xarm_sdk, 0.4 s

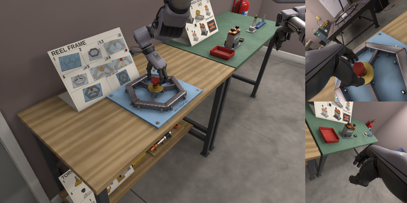R 564 -343 1047, 0 0 -100, 98 -22 0, 36, tips 15 21 124, 23 73 125, 5 73 126, -11 40 66, -27 38 59. L 404 320 943, 0 1 -100, 67 74 1, 57, tips 15 -11 125, 24 -83 126, 5 -83 126, -11 -40 66, -27 -38 59. Base. Camera -539 378 1546, 79 -4 -62, -4 -100 1
right.set_servo_cartesian([564.0, -343.3, 1046.9, -179.9, 0.3, 77.3])
right.set_gripper_position(322)
right.move_thumb(14.9, 21.4, 124.2)
right.move_index(22.8, 72.8, 125.3)
right.move_middle(5.0, 72.7, 125.6)
right.move_ring(-11.3, 40.0, 65.9)
right.move_little(-27.1, 37.8, 59.2)
left.set_servo_cartesian([404.2, 319.5, 943.3, 179.7, -0.3, 137.8])
left.set_gripper_position(506)
left.move_thumb(15.1, -10.8, 124.6)
left.move_index(23.7, -82.8, 125.5)
left.move_middle(5.0, -83.0, 125.7)
left.move_ring(-11.3, -40.4, 65.7)
left.move_little(-27.1, -37.7, 59.1)
base.move(0.0, 0.0, 0.0)

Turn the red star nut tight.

right.set_servo_cartesian([563.5, -343.0, 1046.6, -179.9, 0.3, 77.2])
right.set_gripper_position(323)
right.move_thumb(14.9, 21.3, 124.2)
right.move_index(22.3, 72.3, 125.3)
right.move_middle(5.0, 72.3, 125.5)
right.move_ring(-11.5, 39.9, 66.0)
right.move_little(-27.2, 37.8, 59.3)
left.set_servo_cartesian([403.3, 319.9, 943.4, 179.6, 0.2, 186.4])
left.set_gripper_position(509)
left.move_thumb(15.1, -10.9, 124.6)
left.move_index(24.3, -83.0, 125.5)
left.move_middle(5.0, -83.3, 125.7)
left.move_ring(-11.5, -40.3, 65.3)
